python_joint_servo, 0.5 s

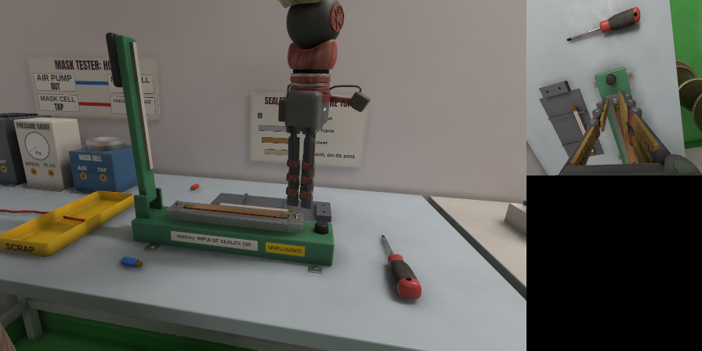R joints 45 11 44 81 2 42 -111, 447 -408 121, 5 -1 -100, -90 43 -5, 22. Torso joints 268. Base. Camera -34 -313 296, 96 -4 -29, -4 -100 3
arm.servo_j([0.789, 0.184, 0.764, 1.415, 0.042, 0.730, -1.943])
arm.gripper.move(0.022)
torso.move(0.268)
base.move(0.000, 0.000, 0.000)

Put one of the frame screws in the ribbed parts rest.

arm.servo_j([0.765, 0.219, 0.756, 1.394, 0.009, 0.764, -2.216])
